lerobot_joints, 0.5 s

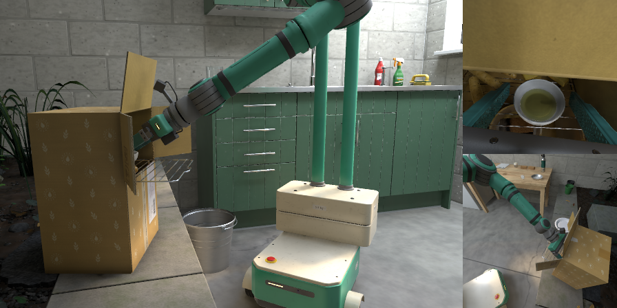R joints -37 75 124 93 12 1 99, 664 -269 741, 33 -78 -53, -92 -39 0, 107. Camera 1302 432 907, -85 -49 -18, -50 87 -1
{"j1.pos": -36.9, "j2.pos": 74.7, "j3.pos": 124.4, "j4.pos": 92.5, "j5.pos": 11.5, "j6.pos": 0.9, "j7.pos": 99.0, "grip.pos": 83}

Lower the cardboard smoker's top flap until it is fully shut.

{"j1.pos": -38.7, "j2.pos": 75.4, "j3.pos": 124.8, "j4.pos": 94.2, "j5.pos": 11.9, "j6.pos": 1.1, "j7.pos": 99.0, "grip.pos": 83}
